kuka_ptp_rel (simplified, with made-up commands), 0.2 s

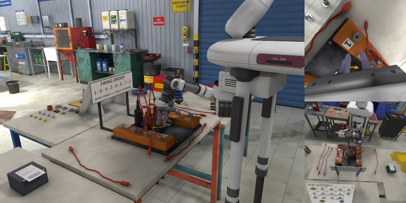R joints 58 78 -70 141 91 -98 103, 570 89 140, 15 21 -97, 36 90 26, 28. Torso joints 621. Base. Camera -256 992 662, 67 -68 -31, -72 -69 -4

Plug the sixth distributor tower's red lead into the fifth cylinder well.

PTP_REL {A1 -4.89, A2 0.65, A3 -0.72, A4 -1.84, A5 1.88, A6 -0.06, A7 10.63}
